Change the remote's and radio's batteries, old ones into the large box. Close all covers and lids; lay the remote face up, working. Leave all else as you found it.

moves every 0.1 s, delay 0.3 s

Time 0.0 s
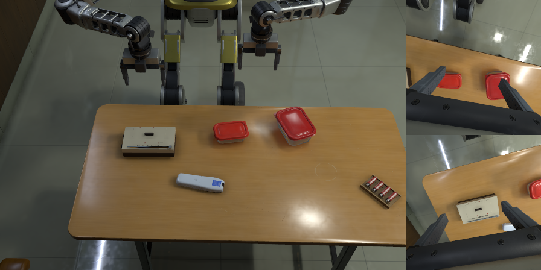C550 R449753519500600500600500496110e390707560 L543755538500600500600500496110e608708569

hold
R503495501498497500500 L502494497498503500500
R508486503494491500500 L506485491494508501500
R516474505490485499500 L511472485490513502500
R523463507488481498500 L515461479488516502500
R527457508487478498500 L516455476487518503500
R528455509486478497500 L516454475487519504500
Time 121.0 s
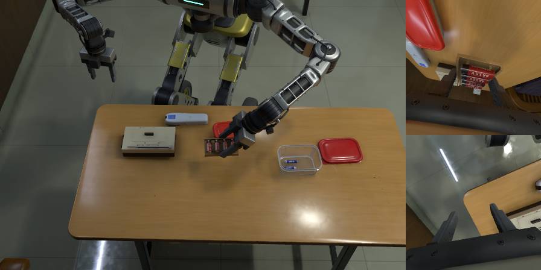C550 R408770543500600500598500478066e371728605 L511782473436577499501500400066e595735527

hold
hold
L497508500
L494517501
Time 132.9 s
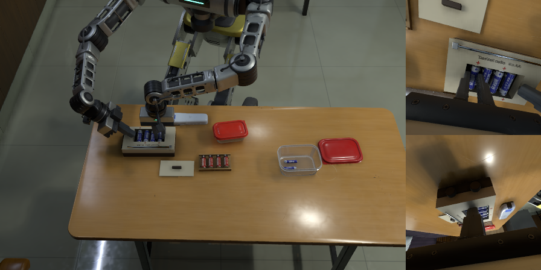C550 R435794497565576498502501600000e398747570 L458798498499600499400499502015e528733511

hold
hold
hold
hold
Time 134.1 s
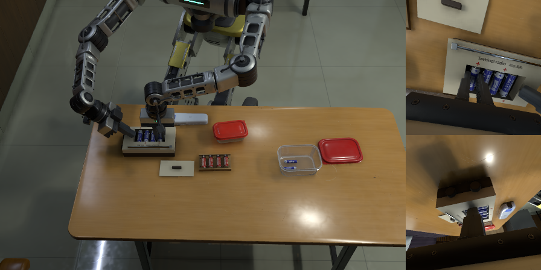C550 R435794497565576499502500600000e398747570 L458799497500600500400500502013e528733511

hold
hold
hold
L500495499
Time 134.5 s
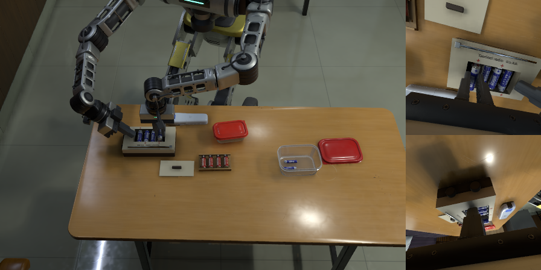C550 R435794497565576498502501600000e398747570 L458795498500600500400500502013e529731511

L504489499500499500500
L518486495500494500500
L533487491500488500500
L545490488501483500500e544491494
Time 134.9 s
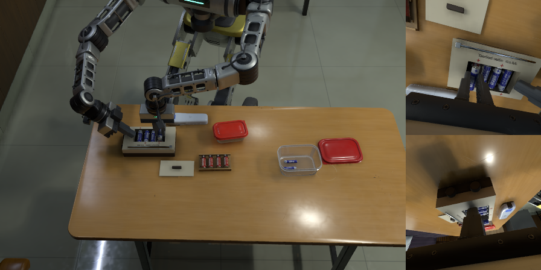C550 R435794497565576498502501600000e398747570 L458793497500600500400500502013e529730511

L552495487501479499500
L554497486501478499500
L555499486501479500500
L555500486501480500500
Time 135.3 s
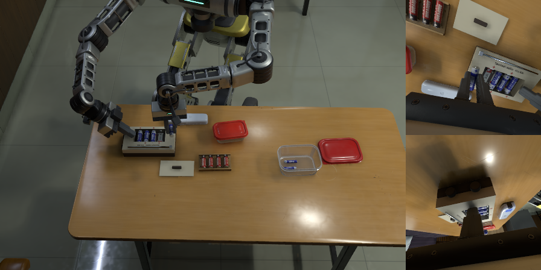C550 R435794497565576498502501600000e398747570 L471788494499600499401499486013e542727509

L555501486500480499500e546495511
L554501486500481499500
L554501485500482499500
L555502485501482500500
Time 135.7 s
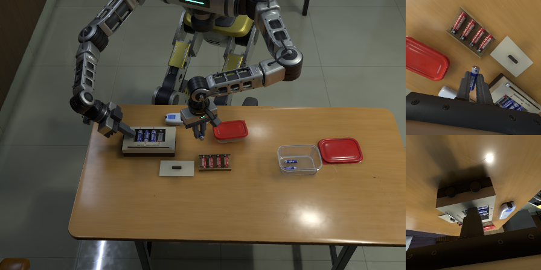C550 R435794497565576498502501600000e398747570 L496787489499600500411499455013e564727511

L555502486501482500500
L555502486500482499500
L554502486500482499500
L554503485500481500500e526495520
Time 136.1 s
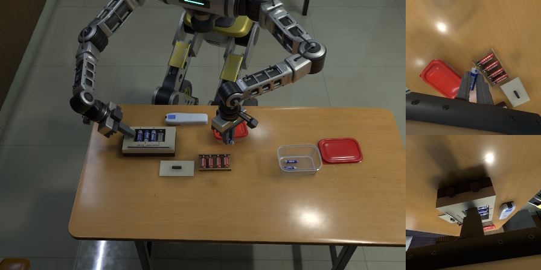C550 R435794497565576498502501600000e398748570 L520787483499600500427499431013e582726518

L554503485500481500500
L555502486500480499500
L555503486500479499500
L555503486500477500500
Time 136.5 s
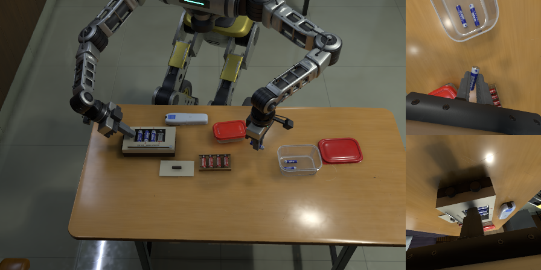C550 R435794497565576498502501600000e398748570 L547788476499600500452499412013e598724529

L552502486500476500500
L542501488500479499500
L530501492500484499500
L516501496500491499500
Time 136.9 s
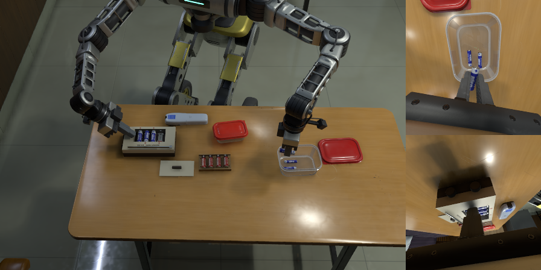C550 R435794497565576498502501600000e398748570 L568788471500600500479500402013e602725534

hold
hold
hold
hold
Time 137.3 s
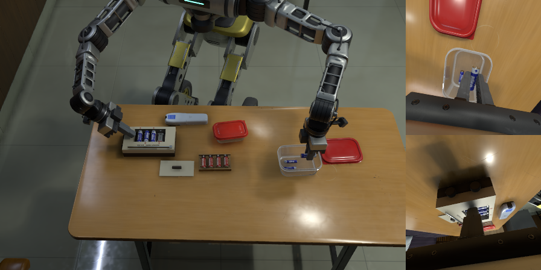C550 R435794497565576498502501600000e398748570 L582789467500600500504500400013e604725536

L499507499
L499514499
L500522499501501501500
L500528500
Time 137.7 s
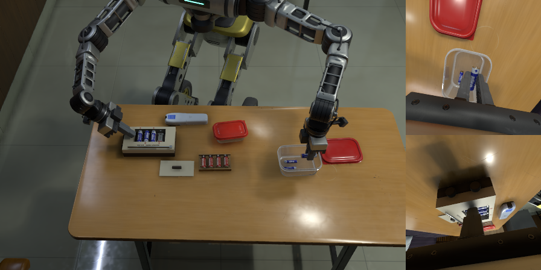C550 R435794497565576498502501600000e398748570 L582789467500600500504499400013e604725535

L500528500
L500524500e497502497
L500516499
L499508499500500500510
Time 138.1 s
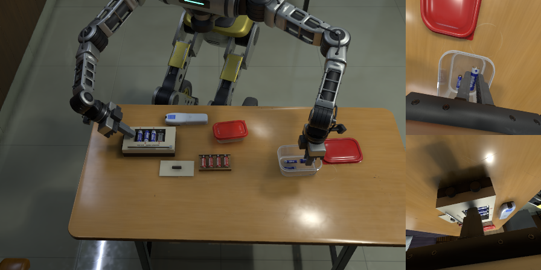C550 R435794497565576498502501600000e398748570 L582799467499600501503501400013e602728534

L500504500500500500504
hold
hold
hold
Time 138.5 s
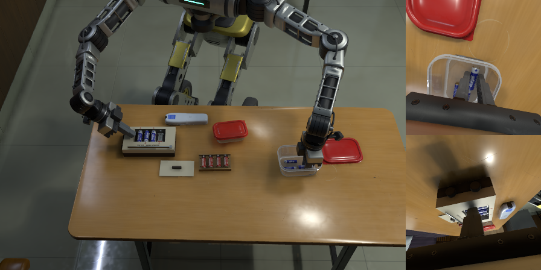C550 R435794497565576498502501600000e398748570 L582805467499600500503500400023e601728533

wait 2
L500491500
L499480500
L497470500
L491466501500502500500
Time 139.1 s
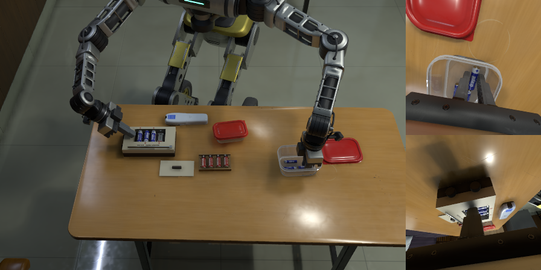C550 R435794497565576498502501600000e398748570 L582805467499600500503500400017e602728533

L476472505499508500500
L460481509497515500500
L450489511496520500500
L446493512497522500500
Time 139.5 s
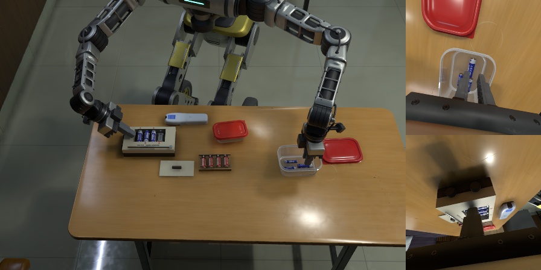C550 R435794497565576498502501600000e398748570 L581793468499600500502500400017e603726535

L444495512497521501500
L444495512497520502500e488498487
L444497513497519502500e485497485
L444497512497519502500e482498483
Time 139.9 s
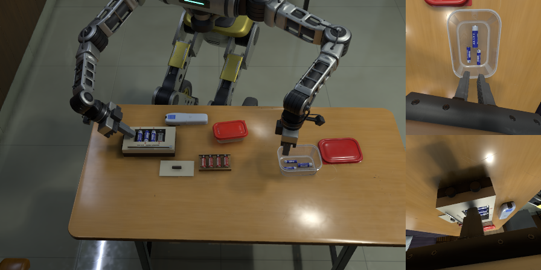C550 R435794497565576498502501600000e398748570 L557786473498600494471494405017e601725532

L444498512497518502500
L444499513498518502500
L444500513498518503500
L444501513498518503500
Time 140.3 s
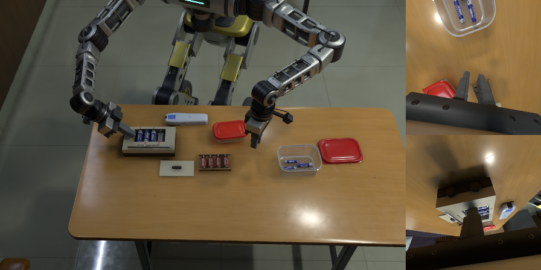C550 R435794497565576498502501600000e398748570 L533784478493599490445488417017e593724525

L443501513498518503500e465502481
L443502513498518503500e465501483
L444503513498518503500e463503485
L444504513498519503500e461504487
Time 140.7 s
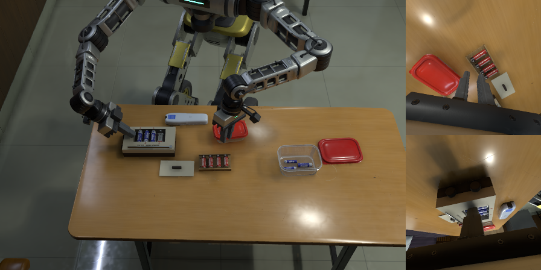C550 R435794497565576498502501600000e398747570 L511784483488599489427484433017e584726518

L444506513499520504500e459504489
L444508514499521504500
L444510514499522505500
L447512514499523505500
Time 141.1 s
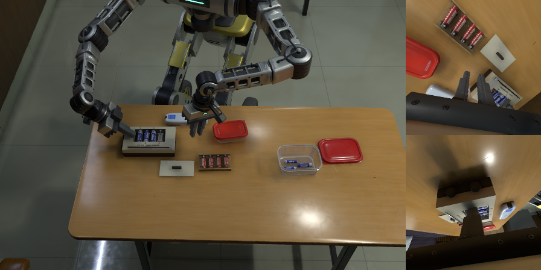C550 R435794497565576498502501600000e398747570 L486784489481598490412479457017e567726511

L458513511499520504500
L470510507500515504500
L484506503500508503500
hold
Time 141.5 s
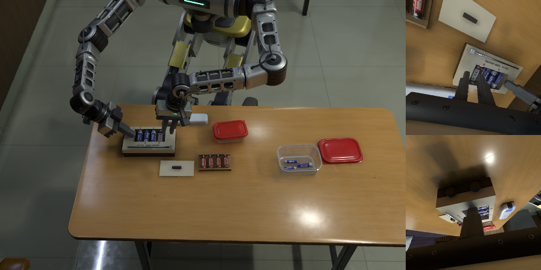C550 R435794497565576498502501600000e398748570 L460789496472596498404472492017e545732509

L500501500500500500500
hold
L500502499
L498508499
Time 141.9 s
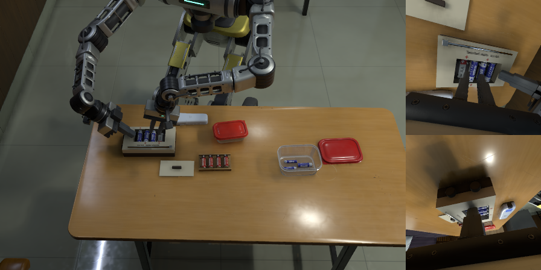C550 R435794497565576498502501600000e398748570 L454791498469595501405469502017e542733509

L497514500
L496517500
L496517499500499500500
L497513499
L498508500
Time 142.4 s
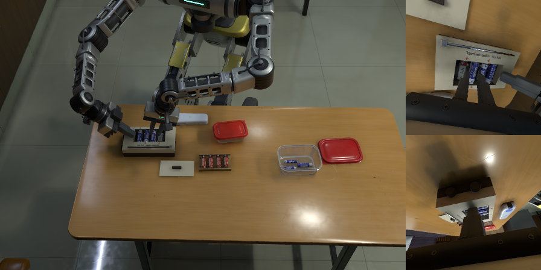C550 R435794497565576498502501600000e398748570 L453794498469595501405469502017e541735510

hold
hold
L500503500501500499483
Le498496500
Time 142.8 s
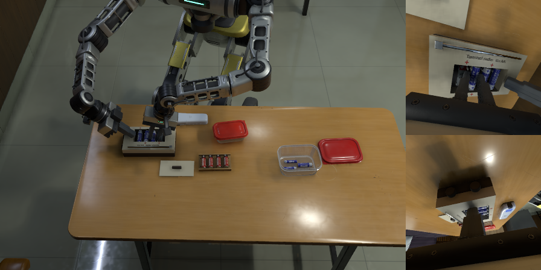C550 R435794497565576498502501600000e398748570 L452799498469595500405469502017e539738510

hold
L500503500500500500500
hold
hold
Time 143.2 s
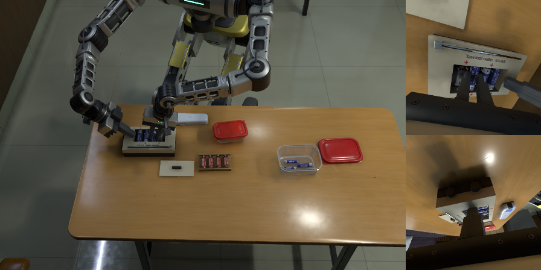C550 R435794497565576498502501600000e398748570 L452799498469595501405469501013e539737510

L500501500
L500499500
L500494500
L500489500
L500487500
L500490500
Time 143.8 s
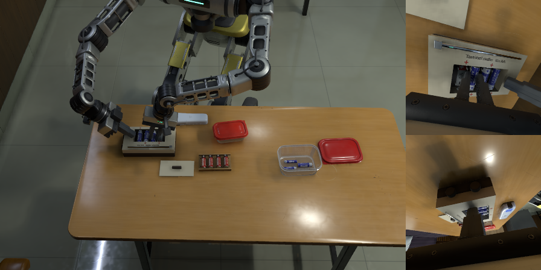C550 R435794497565576498502501600000e398748570 L452799498469595501405469501013e539736510

L500495499
hold
hold
hold
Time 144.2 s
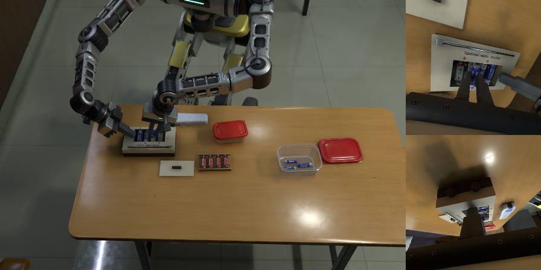C550 R435794497565576498502501600000e398748570 L452794498469595501405469501013e539734510

L501496499
L505491499500499500500
L518488496500494499500
L532489493501489497500
L543491490501484496500
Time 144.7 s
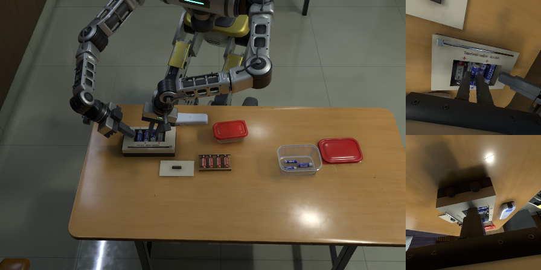C550 R435794497565576498502501600000e398748570 L452793497469595501405469501013e540734510

L550493489501481496500
L553496489501480496500e544490505
L553497489502480496500
L552497489502481496500
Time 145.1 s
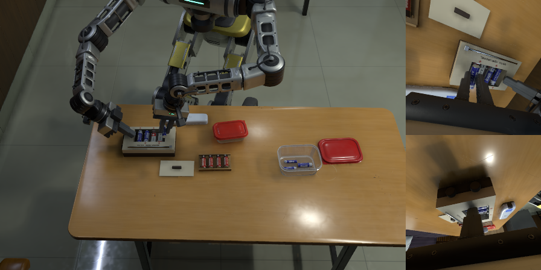C550 R435794497565576498502501600000e398748570 L465788495472596496405472486013e551730509

L553498489502483496500
L553498489502483496500
L552499490502483497500
L552500490502484497500
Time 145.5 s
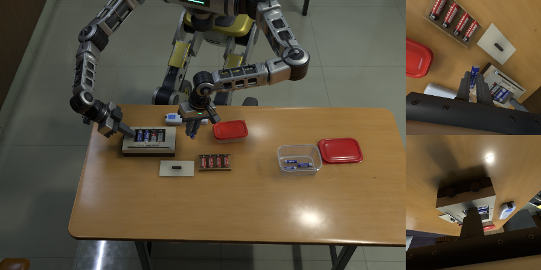C550 R435794497565576498502501600000e399747570 L491785490480598490413478455013e574727514

L553501490502484497500
L552500490503483497500
L552500490503483497500
L552501490503484497500
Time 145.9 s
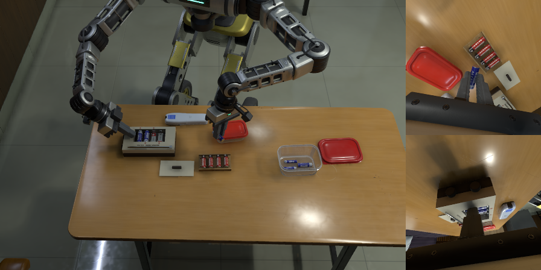C550 R435794497565576498502501600000e399747570 L512785486486598489425482437013e585726520

L552502490503483498500
L553503490503482498500
L552503491503482498500
L552503491503482498500
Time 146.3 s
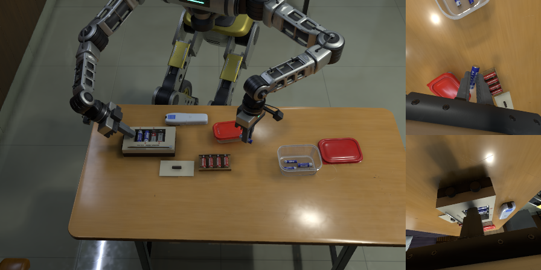C550 R435794497565576498502501600000e399747570 L535785482492599490442488419013e597725529

L552504490504481498500
L552506490504479499500
L549507491504478499500
L539507493504481499500
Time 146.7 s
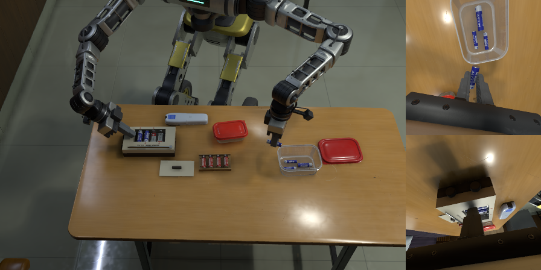C550 R435794497565576498502501600000e399747570 L558786478497600493467493406013e605724537

L527505496503486499500
L514503497501492499500
hold
hold
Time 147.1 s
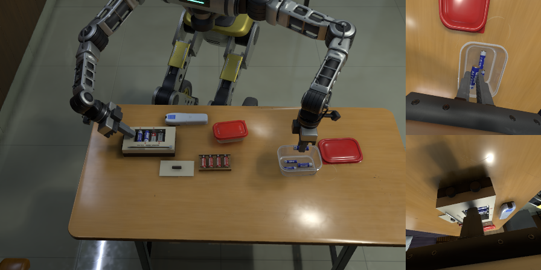C550 R435794497565576498502501600000e399747570 L580788475499600500499500400013e608724541

hold
L499500500
L499501500
L500506499
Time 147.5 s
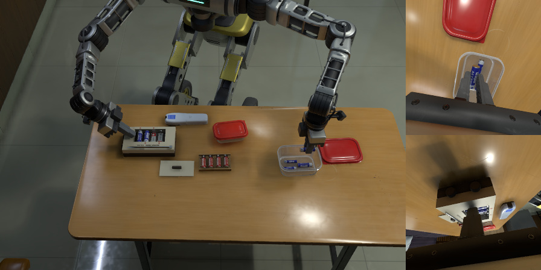C550 R435794497565576498502501600000e399747570 L582789474500600500504500400013e608725541

L499513499
L499521500
L500526500
L500526500
L499522499
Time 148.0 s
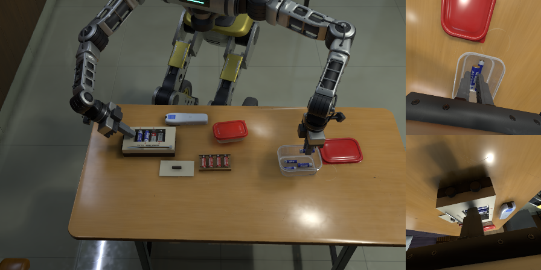C550 R435794497565576498502501600000e399747570 L582792474500600500504500400013e607726540

L499515499
L500508500500500500510
L500506501501500500504
hold
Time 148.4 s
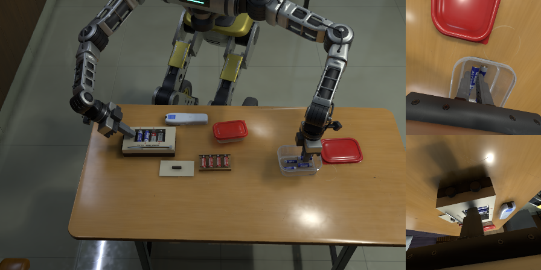C550 R435794497565576498502501600000e399747570 L582802474500600500504500400013e606727539

hold
hold
hold
hold
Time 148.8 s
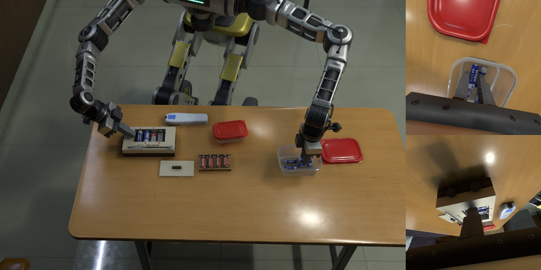C550 R435794497565576498502501600000e399747570 L582802474499600500504500400017e606728539

L501498501
L500488501
L497473500500501500500
L492466501500502500500
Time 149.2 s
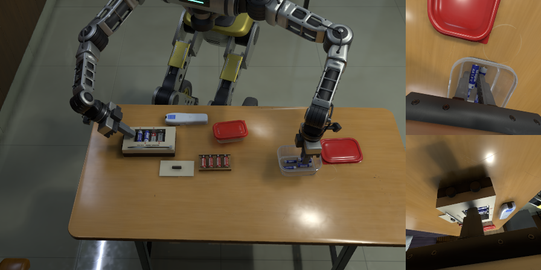C550 R435794497565576498502501600000e399747570 L582802474500600499504499400017e606728539

L477472503499507500500
L463482506498513500500
L453489507497518500500
L449493508496520500500
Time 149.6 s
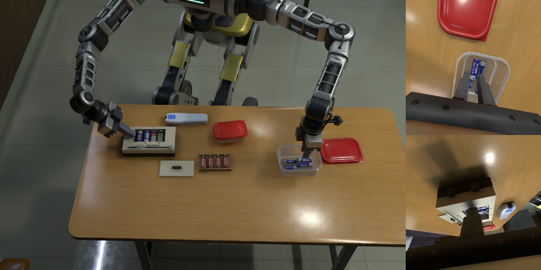C550 R435794497565576498502501600000e399747570 L580793475500600500502500400018e607726540

L446494508497520501500e489498485
L447495508497519501500e486498483
L447496508497518502500e483503482
L447498509497517502500e481504481
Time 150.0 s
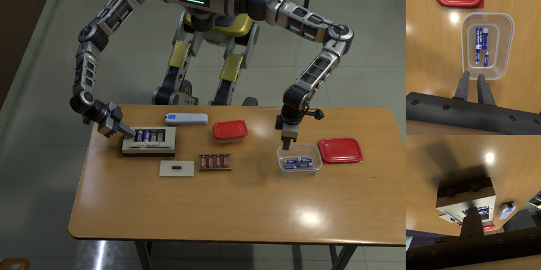C550 R435794497565576498502501600000e399747570 L558786478499600494474494404018e604725536

L446499509498517502500
L446498509498517502500
L446499509498516502500
L446500509498516502500
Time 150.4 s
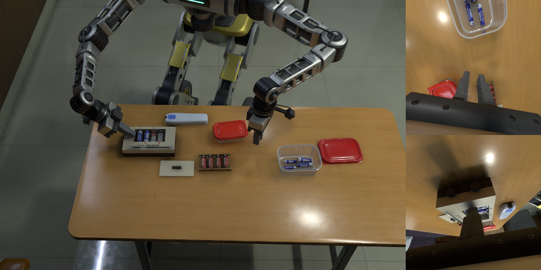C550 R435794497565576498502501600000e399747570 L538784481495599491452490413018e598726529

L446501509498516502500
L447501509498517503500
L447502509498517503500e464502484
L446503509498517503500e463502486
